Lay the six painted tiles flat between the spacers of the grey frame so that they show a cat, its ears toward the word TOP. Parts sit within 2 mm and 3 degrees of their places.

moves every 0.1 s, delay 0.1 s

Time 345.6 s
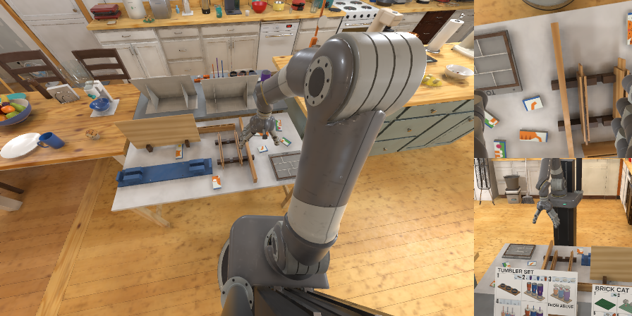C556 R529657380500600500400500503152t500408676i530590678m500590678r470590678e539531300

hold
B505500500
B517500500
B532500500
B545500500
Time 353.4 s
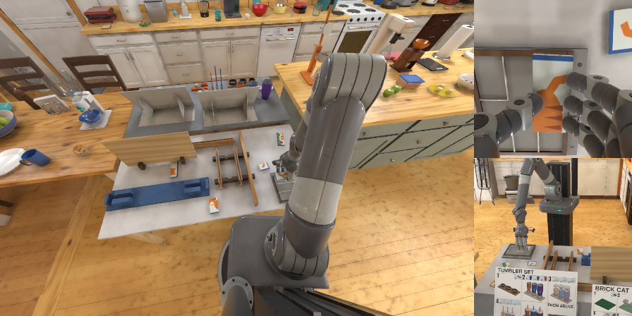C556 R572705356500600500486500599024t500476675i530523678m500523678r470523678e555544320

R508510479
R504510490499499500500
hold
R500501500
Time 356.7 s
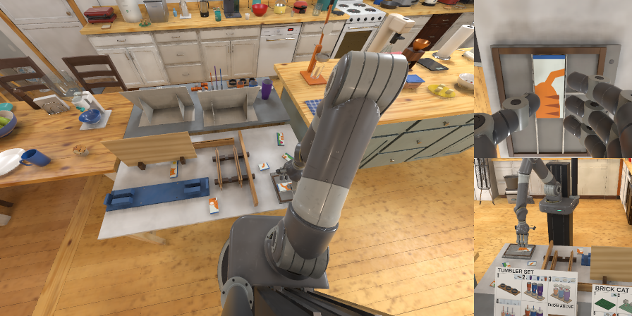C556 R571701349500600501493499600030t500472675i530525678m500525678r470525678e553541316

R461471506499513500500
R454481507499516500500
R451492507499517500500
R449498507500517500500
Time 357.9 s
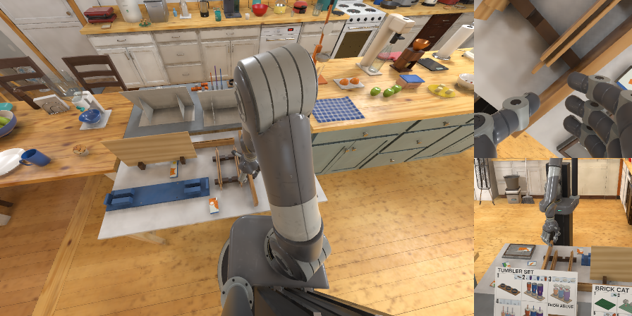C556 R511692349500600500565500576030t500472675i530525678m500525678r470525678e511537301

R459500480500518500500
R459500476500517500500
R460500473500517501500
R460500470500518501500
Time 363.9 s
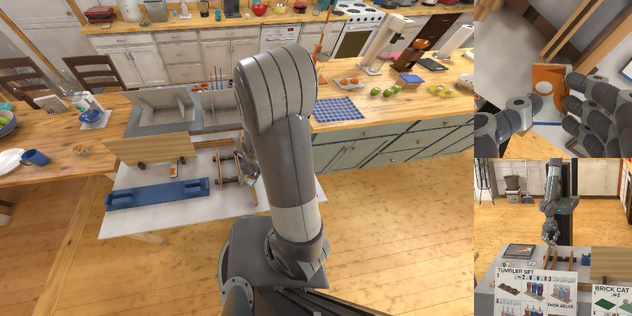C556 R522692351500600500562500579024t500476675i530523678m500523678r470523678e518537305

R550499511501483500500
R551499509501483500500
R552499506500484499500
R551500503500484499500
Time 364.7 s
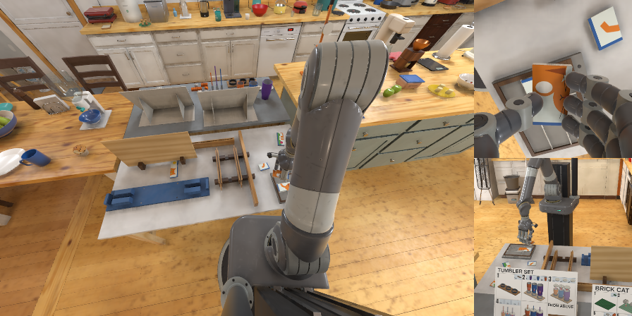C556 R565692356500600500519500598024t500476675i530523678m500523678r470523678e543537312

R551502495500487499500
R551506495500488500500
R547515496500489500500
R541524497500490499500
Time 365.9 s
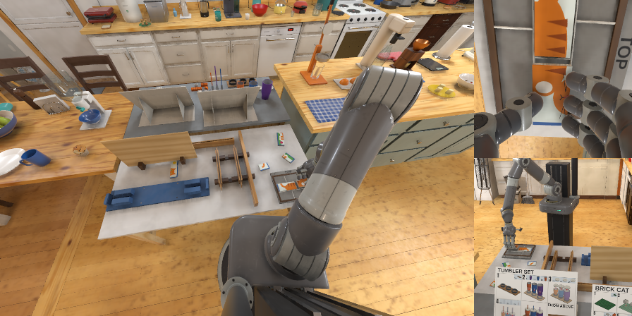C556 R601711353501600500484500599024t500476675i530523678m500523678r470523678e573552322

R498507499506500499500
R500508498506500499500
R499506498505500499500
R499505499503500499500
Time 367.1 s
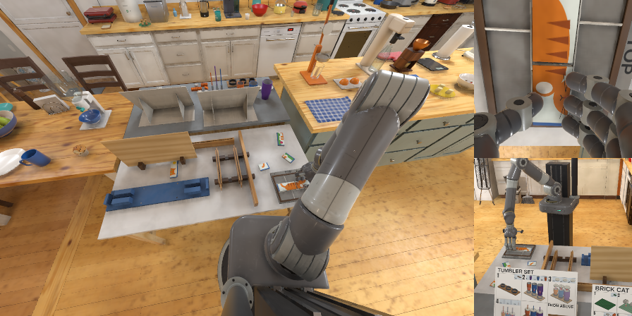C556 R600716352500600504484496599024t500476675i530523678m500523678r470523678e578554322

hold
hold
Rt500508498i500496499
R500500501t500503499i500498499m500498499r500498499
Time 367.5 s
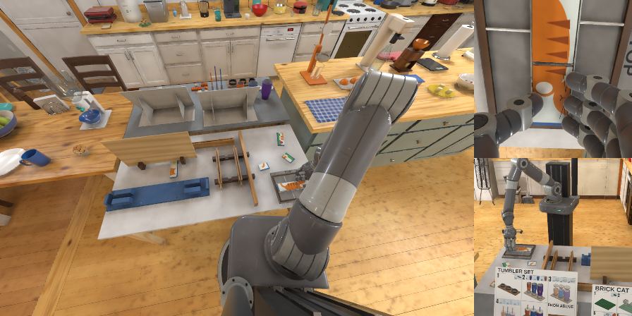C556 R600716353500600501484499599024t500476675i530523678m500523678r470523678e576555324

Rt500499500i500501500m500501500r500501500
R500499500t500497500i500502500m500502500r500502500
R500498500500500501500
R500497500
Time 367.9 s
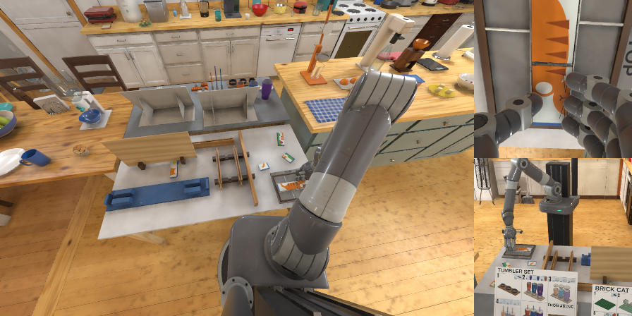C556 R600716353500600501484499599025t500475675i530524678m500524678r470524678e575555324

R500494500500500500500
R499489503500501500500
R497480512500505500500
R496475522500511500500
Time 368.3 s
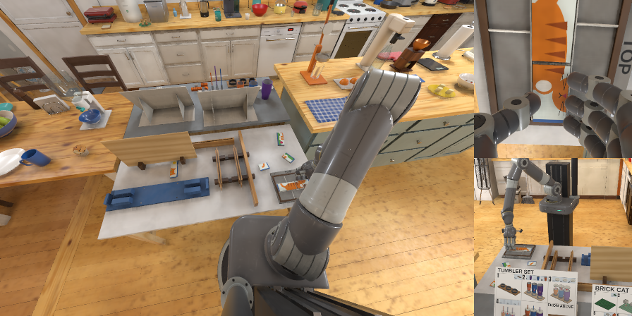C556 R600712354499600501485499599029t500473675i530525678m500525678r470525678e572552322

R492479536499519500500
R489486548499526500500
R487493554499531500500e465516527
R487498554499533500500e467522529
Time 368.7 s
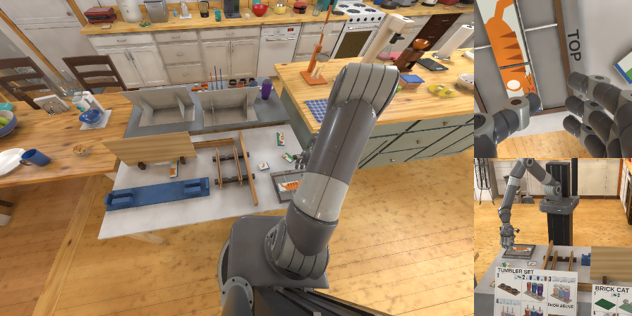C556 R596704371499600500518500598029t500473675i530525678m500525678r470525678e559554330

R487501555500532500500e472526528
R488503553500529500500e476528526
R490507546500523500500
R492510537501516500500
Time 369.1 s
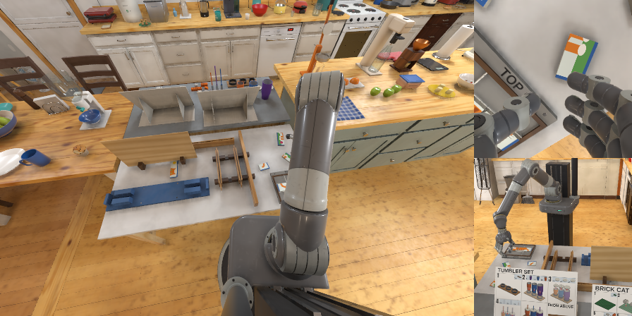C556 R591704392499600499557501582029t500473675i530525678m500525678r470525678e550563339

R496512522501509500500
R498511508
R500507501501501500500
hold
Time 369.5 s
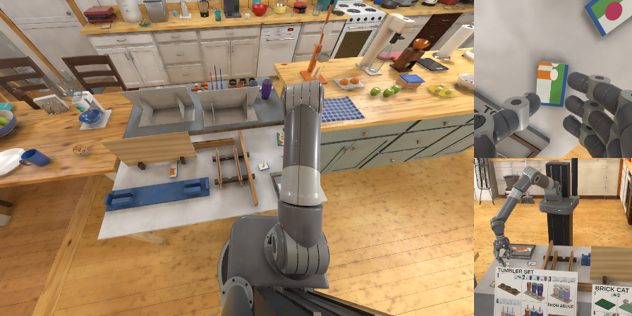C556 R589709403499600499570502572029t500473675i530525678m500525678r470525678e547572345

hold
hold
R500511499501501499500t500497500i500503500m500503500r500503500
R500522498501503498500
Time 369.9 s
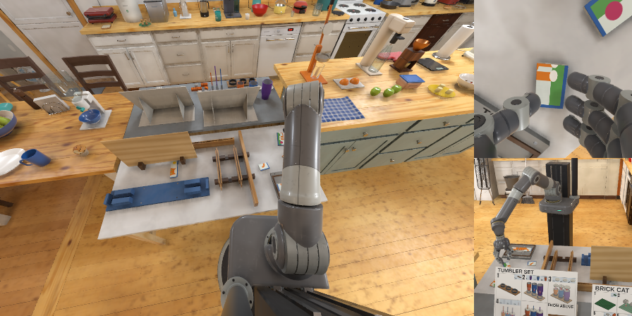C556 R589709403499600500570501571029t500473675i530525678m500525678r470525678e547572345

R500522498500503499500i500502500m500502500r500502500
R500514499
R500508500
R500506500
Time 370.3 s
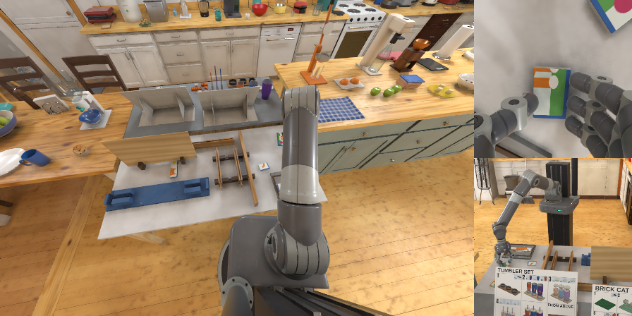C556 R589718402500600500573500569034t500470675i530527678m500527678r470527678e547578348

hold
R500501500
hold
hold
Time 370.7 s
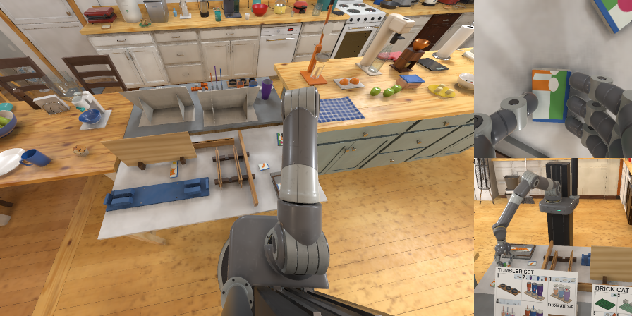C556 R589719403500600500573500569034t500470675i530527678m500527678r470527678e548578348

Rt500503500i500496500m500496500r500496500
Rt500511500i500490500m500490500r500490500
Rt500502500i500499500m500499500r500499500
Rt500507498i500497499m500497499r500497499
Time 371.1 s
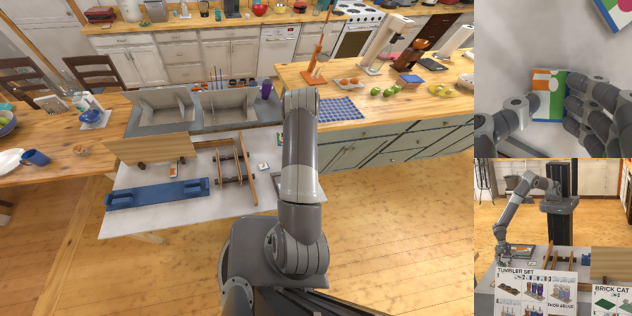C556 R589719403500600500572499569025t500475676i530522678m500522678r470522678e548578348

Rt500510496i500495498m500494498r500495498
Rt500511496i500493498r500493498
Rt500511497
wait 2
R500495499
R499488498500501500500
R498476492500508500500
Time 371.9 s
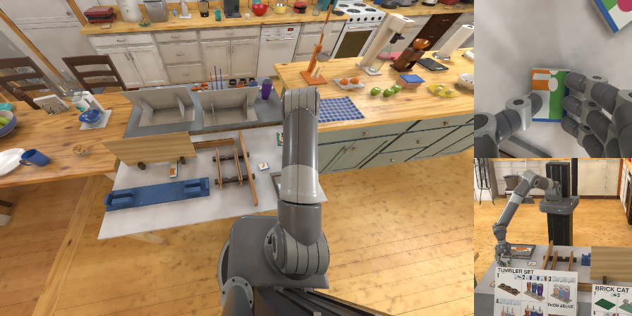C556 R589717402500600500573500568024t500475676i530522678m500522678r470522678e547576347

R497469484500517500500
R494471474500525500500
R492479464500531500500
R492488462500533500500
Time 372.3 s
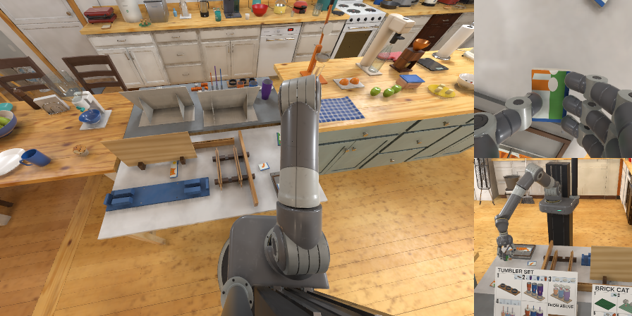C556 R586705391500600501592499538024t500475676i530522678m500522678r470522678e540564340

R492494463499533501500
R492498465499534501500
R492499465499534500500e480493493
R492499466499533500500e480495493
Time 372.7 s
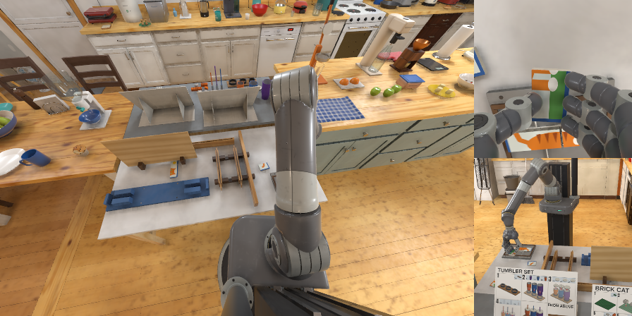C556 R583703375500600501599500487024t500475676i530522678m500522678r470522678e532558335

R492500467499533500500
R493501467500533500500
R493500466500533500500
R493500465499533500500
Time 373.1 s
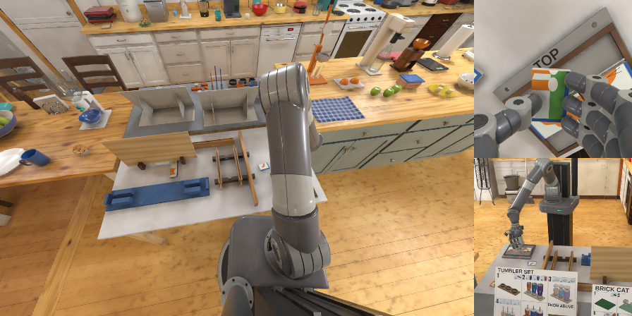C556 R579703360500600501579500439024t500475676i530522678m500522678r470522678e526555332

R492501464499533500500
R491502461500533500500
R491504459500533500500
R491509461499528501500
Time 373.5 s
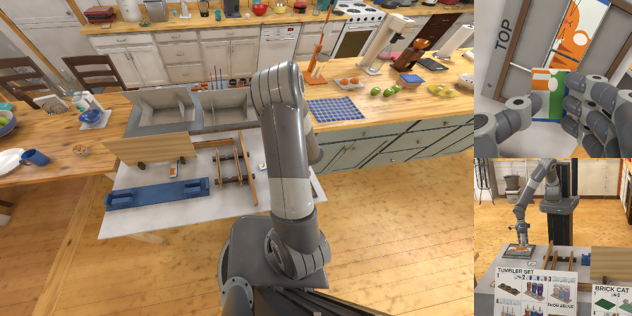C556 R576704343501600501539501408024t500475676i530522678m500522678r470522678e522553329

R493513466499522501500
R496514479499513500500
R498512491499505500500
R499507498500501500500
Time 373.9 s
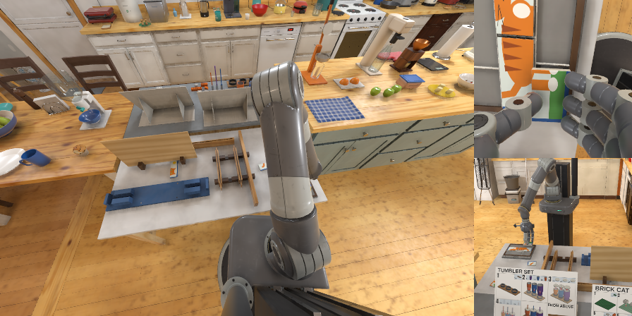C556 R573710333500600500517500401024t500475676i530522678m500522678r470522678e523555331

hold
hold
hold
hold
hold
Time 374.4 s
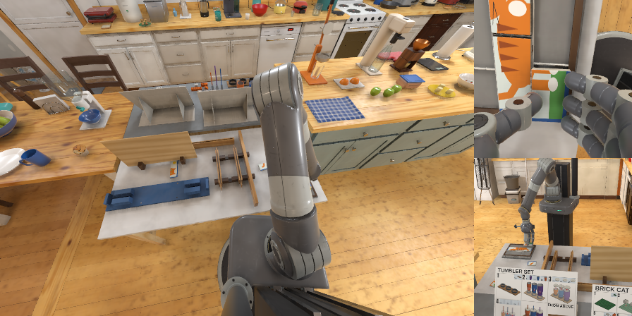C556 R573710333500600500517500402024t500475676i530522678m500522678r470522678e524556332

R500503502497501502500
R499507503494501503500
R500508502494500502500
R500506501496500502500
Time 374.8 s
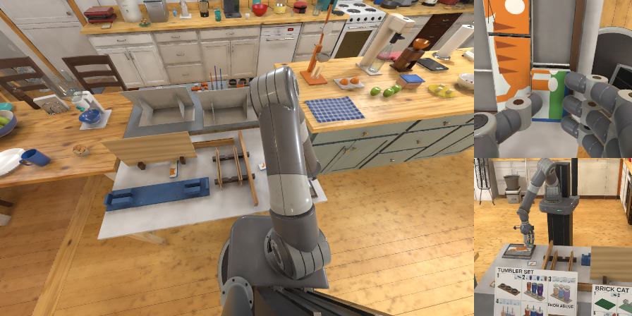C556 R573713334497600494517494402024t500475676i530522678m500522678r470522678e522560335

R500504500
R501503500499500500500
R502502501
R502501503
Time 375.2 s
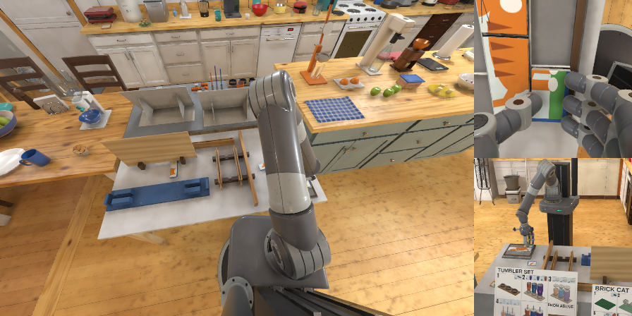C556 R573714334496600491516492402024t500475676i530522678m500522678r470522678e522562337

R501501502503500499500
R501502500506500498500
R501503499506500498500
R501503499505500498500
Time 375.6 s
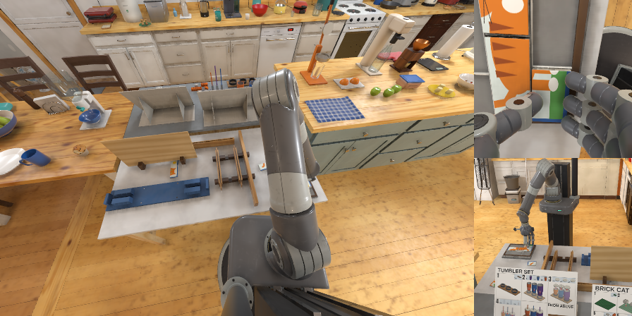C556 R573715334498600497516497401024t500476676i530523678m500523678r470523678e524561337

R501502499503500498500
R501501500
hold
hold
R501500500t500510497i500494499r500494499
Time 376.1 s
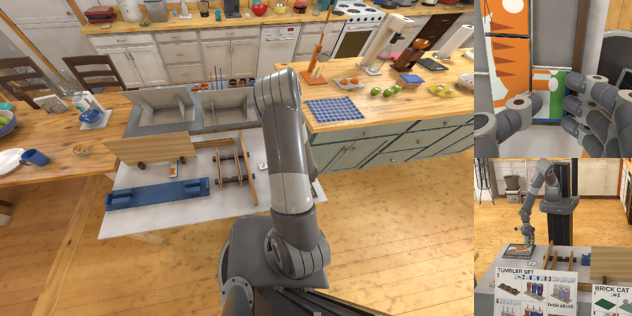C556 R573716334500600500516500401024t500475676i530522678m500522678r470522678e525560336

Rt500505498i500498499m500498499r500498499
Rt500499500i500501500m500501500r500501500
R501499500t500497500i500503500m500503500r500503500
hold
R500498499
R499494500
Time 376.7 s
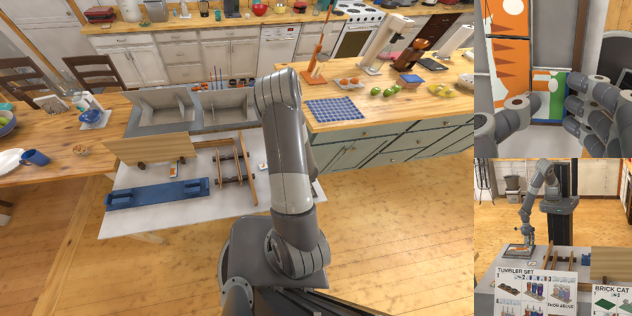C556 R573715334500600500516500401028t500473676i530525678m500525678r470525678e525560336

R498489502
R495482509
R491476517500499500500
R484479528500498500500
